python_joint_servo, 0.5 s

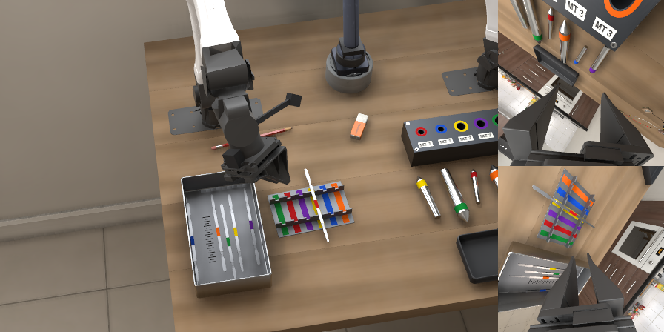R joints 4 -20 129 43 76 51, 321 -206 118, 45 27 -85, 55 66 51, 22. L joints -27 -24 133 41 57 -4, 310 329 108, 62 -29 -73, -9 90 -43, 75. Camera 1182 -359 1363, -58 6 -81, 15 99 -3
right.servo_j([0.078, -0.356, 2.243, 0.746, 1.331, 0.886])
right.gripper.move(0.022)
left.servo_j([-0.475, -0.414, 2.329, 0.708, 1.003, -0.073])
left.gripper.move(0.075)

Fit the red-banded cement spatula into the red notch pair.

right.servo_j([0.329, -0.237, 2.139, 0.748, 1.520, 0.763])
